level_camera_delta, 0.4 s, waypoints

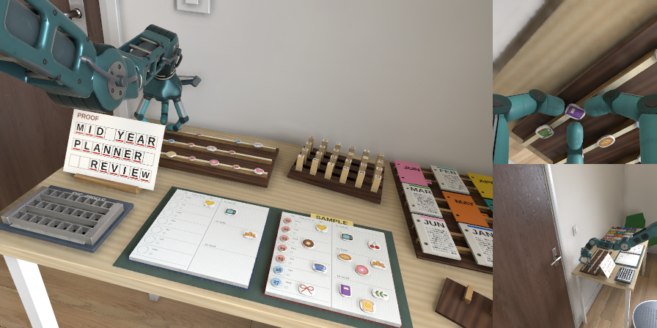R -186 387 796, -5 100 3, 11 3 -99, 26, tips 0 -22 136, 18 10 136, -18 11 137. Base. Camera 410, 4 51 86, 100 -8 0

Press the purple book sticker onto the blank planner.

R499502499500500500491t500506500i496498501m504497500 B500500500
